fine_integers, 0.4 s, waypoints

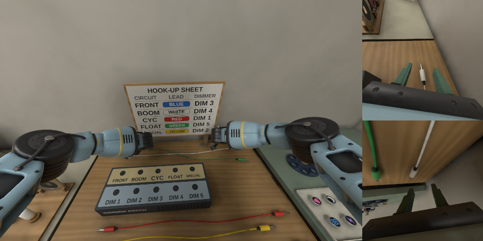R 644 -360 65, 39 -68 -62, 87 50 1, 43. L 618 276 64, 29 73 -62, 93 -37 0, 54. Base. Camera 161 -7 599, 80 -7 -60, -8 -100 0
64378,-35995,6543,11534,19910,-5510,4312,61798,27622,6391,-20302,-13775,-9933,5368,0,0,0

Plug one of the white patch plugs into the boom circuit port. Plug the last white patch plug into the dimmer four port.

64378,-35995,6343,11518,19902,-5462,4312,61798,27622,6191,-20314,-13788,-9959,5368,-91,-1,0
